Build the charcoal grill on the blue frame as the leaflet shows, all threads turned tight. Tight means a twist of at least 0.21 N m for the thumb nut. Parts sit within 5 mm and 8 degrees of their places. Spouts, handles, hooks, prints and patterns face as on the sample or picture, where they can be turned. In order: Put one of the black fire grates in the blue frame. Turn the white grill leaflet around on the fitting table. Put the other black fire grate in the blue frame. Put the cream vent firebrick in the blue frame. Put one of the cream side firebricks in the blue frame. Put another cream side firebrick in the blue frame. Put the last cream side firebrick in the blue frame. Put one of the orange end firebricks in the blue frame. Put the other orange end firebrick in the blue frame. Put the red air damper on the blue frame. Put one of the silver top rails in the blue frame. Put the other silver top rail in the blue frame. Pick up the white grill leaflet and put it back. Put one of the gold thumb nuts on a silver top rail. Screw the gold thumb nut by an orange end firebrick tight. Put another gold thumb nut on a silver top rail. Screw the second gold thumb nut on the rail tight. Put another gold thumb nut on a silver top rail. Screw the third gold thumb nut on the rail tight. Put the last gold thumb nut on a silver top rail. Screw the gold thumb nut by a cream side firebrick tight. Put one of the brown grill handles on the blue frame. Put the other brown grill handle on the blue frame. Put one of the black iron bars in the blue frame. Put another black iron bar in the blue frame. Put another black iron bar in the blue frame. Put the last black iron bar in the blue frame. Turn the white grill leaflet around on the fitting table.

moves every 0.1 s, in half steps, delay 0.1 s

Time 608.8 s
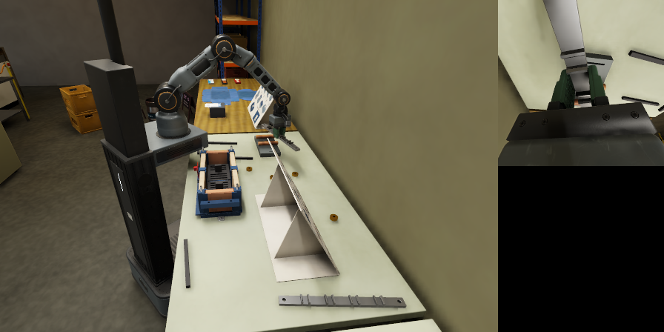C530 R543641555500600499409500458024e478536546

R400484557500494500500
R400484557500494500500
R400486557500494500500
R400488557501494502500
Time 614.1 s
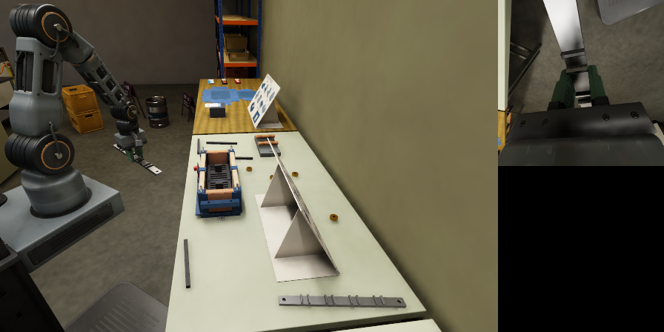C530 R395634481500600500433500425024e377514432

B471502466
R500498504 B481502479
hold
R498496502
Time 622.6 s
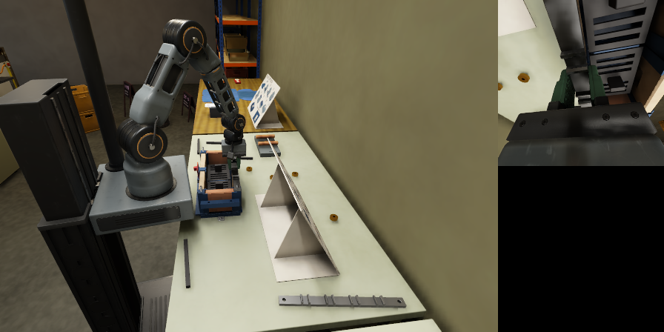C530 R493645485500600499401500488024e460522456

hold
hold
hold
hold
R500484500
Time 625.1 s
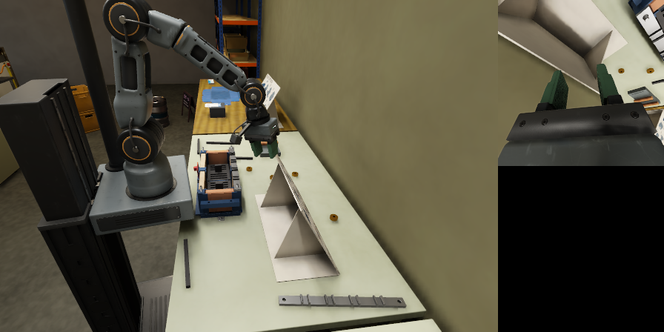C530 R521601431524597499419521555046e436509427

R555494401510536486500
R555494399512536487500
R555494399512536487500
R553496399513536485500
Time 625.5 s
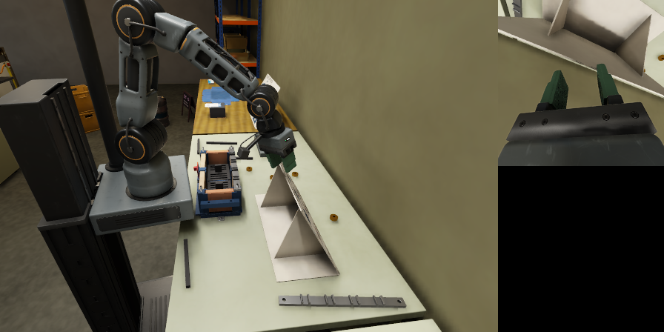C530 R533600407534594499441522578046e443510423

R553496400514534485500
R553494399514534485500
R555494399514534485500
R555496399516534486500
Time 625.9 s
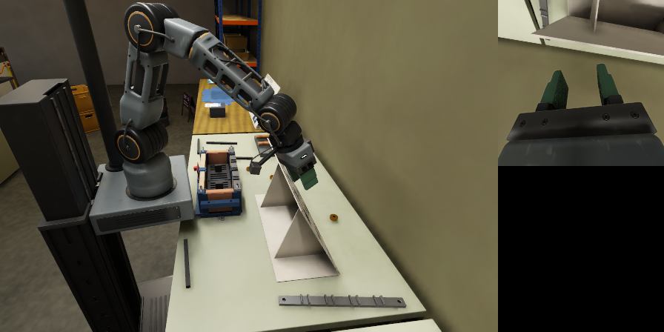C530 R544598386543590499464518592046e453513416

R553500400518534486500
R549514408516530488500
R543532419514526487500
R534552437511522491500
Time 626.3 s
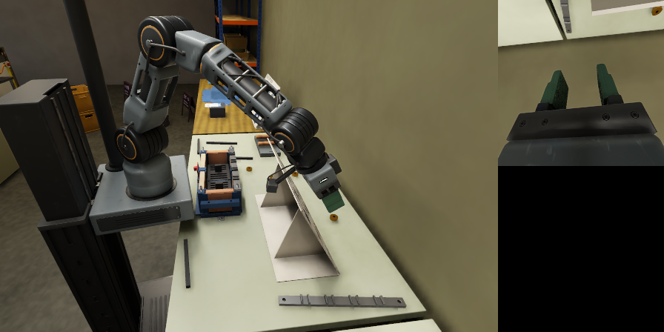C530 R555599366551586499488508599046e462520406

R526572453508516492500
R517592469505510495500
R512606480503506497500
R505614491
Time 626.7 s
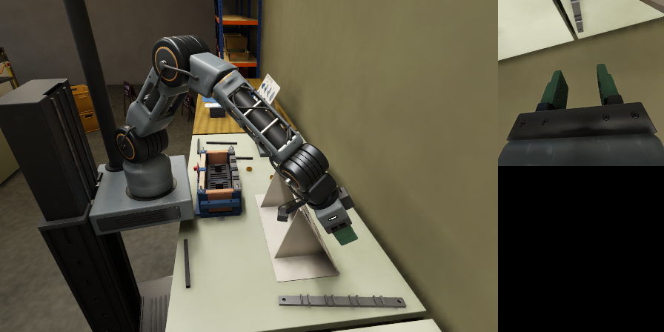C530 R560613355556583499500501600046e471528398

R501616496500502500500
R500614500
R500612500
R500604500
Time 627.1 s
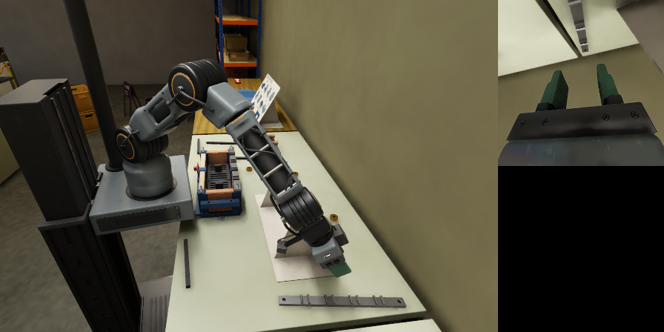C530 R561637354556583499502500600046e479540392

R500592500
R500570500
R498548501
R500532500
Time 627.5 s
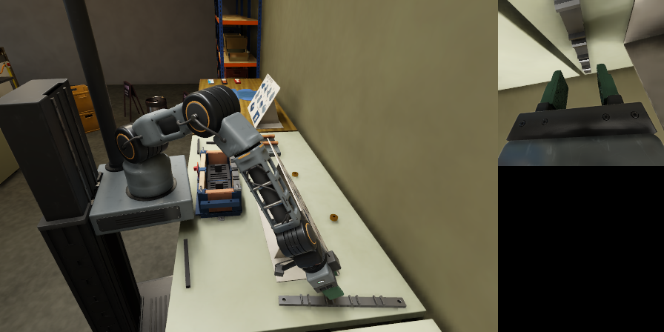C530 R561657354556583499502500600046e485552387

R500524500
hold
R500502500
hold
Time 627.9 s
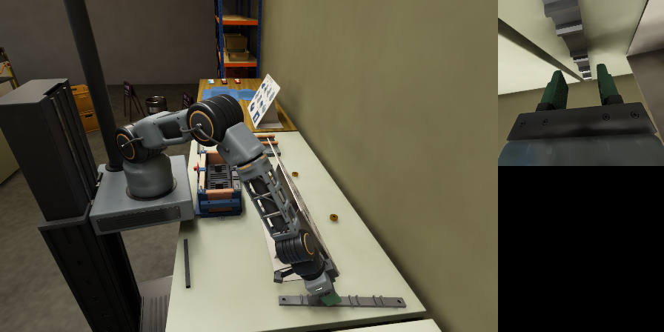C530 R561662354556583499502500600046e487555386

hold
R500512500
R501524502
R501534502
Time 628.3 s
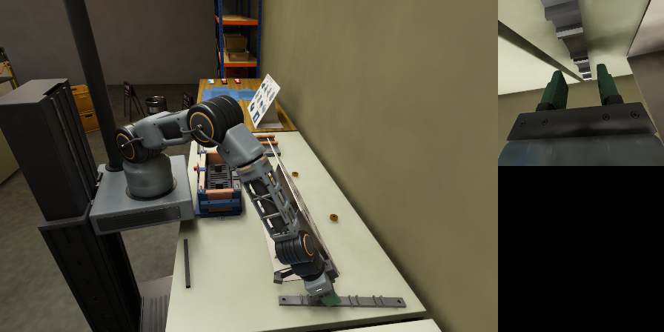C530 R560664354556583499502501600046e487556386

R499536502
R499530502
R500520500
R500510500
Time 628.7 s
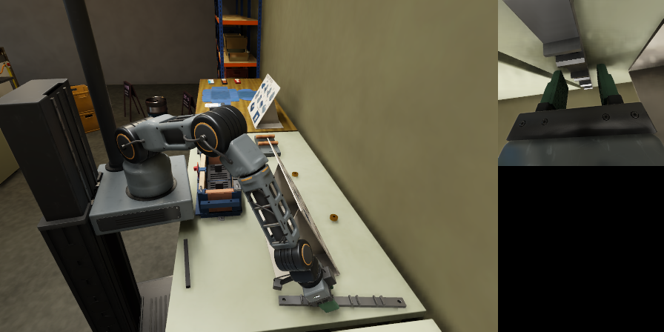C530 R561671355556583499502500600046e489561385

R500504500
hold
R500500500502500501460
R500500500502500501460
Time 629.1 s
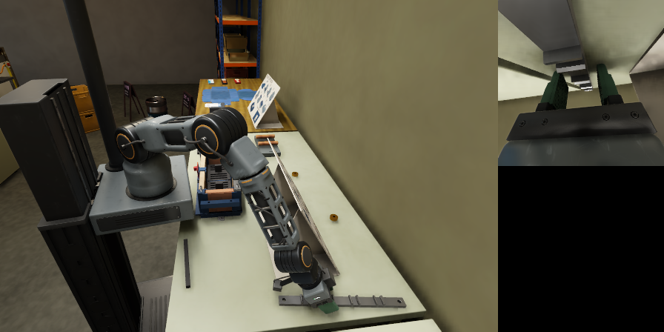C530 R561671355556583499502500600046e489562385

R500500500500500500460
R500500500500500500460
R500500500500500500467
R500500500
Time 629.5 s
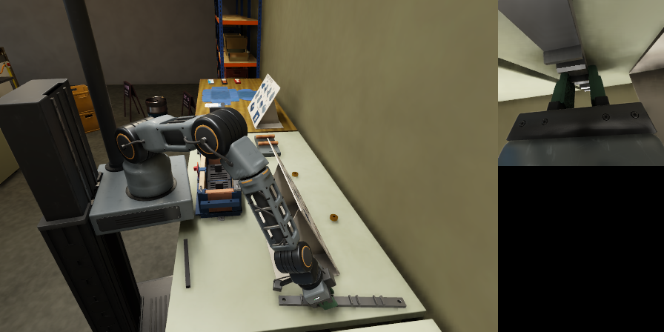C530 R561671355556583499502500600024e489562385

hold
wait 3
R500490500
R499476498
R494454492
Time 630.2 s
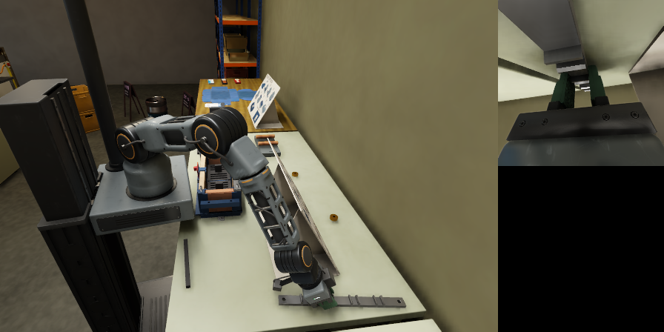C530 R560671355555583499502500600024e489562385

R490436485
R481424478
R474420474
R472426474
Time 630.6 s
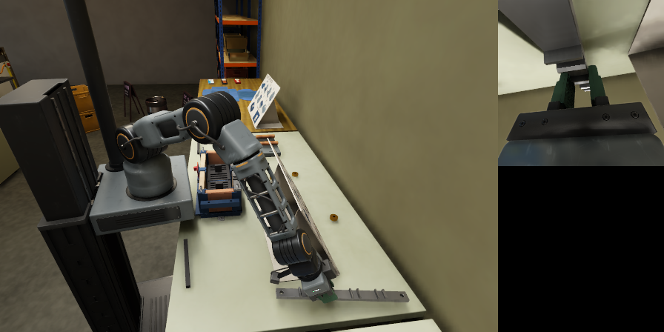C530 R557658352555584499502500600024e485553385

R474440474
R481456478
R485468486
R494482492
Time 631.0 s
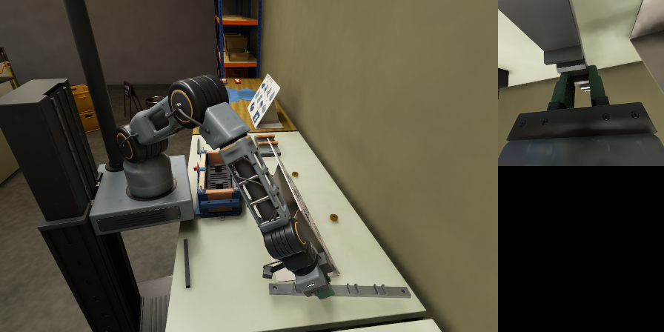C530 R552648347555583499502500600024e479545385

hold
hold
hold
R500494500499500496500
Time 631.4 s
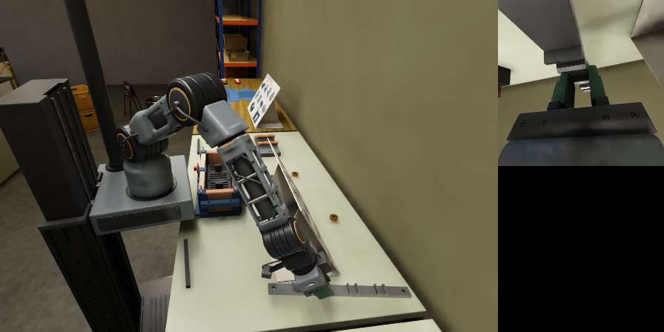C530 R552647346555583499502500600024e478544385

hold
B497500500
B487500500
B473500500
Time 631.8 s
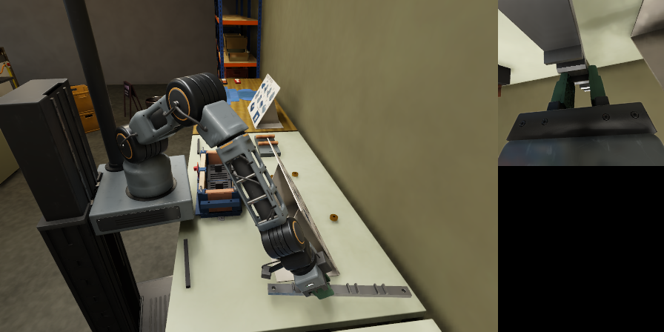C530 R551647346556583499502500600024e477543385

B460500500
B450500499
B442500499
B438500499
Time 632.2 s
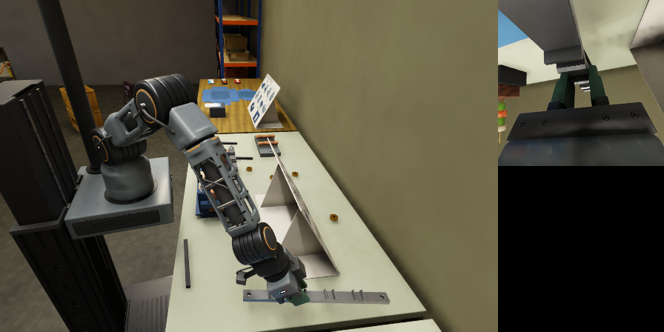C530 R534647341556583499502500600024e463544381

B437500500
B440500500
B447500500
B456500500
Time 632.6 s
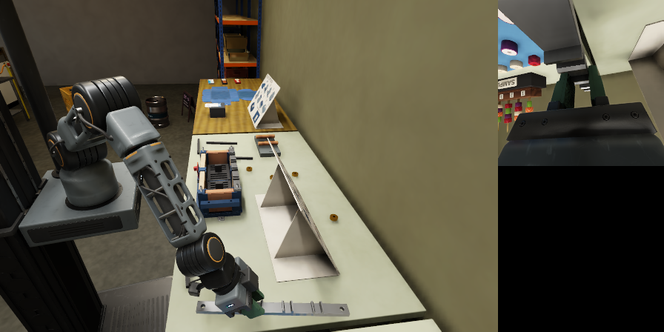C530 R508646334556583499502500600024e437544374

B468500500
B482500500
hold
hold
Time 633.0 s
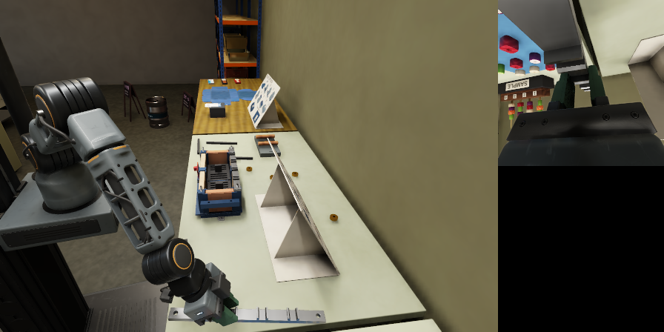C530 R497646331556583499502500600024e423543370

hold
hold
R497482503
R495466509500498500500
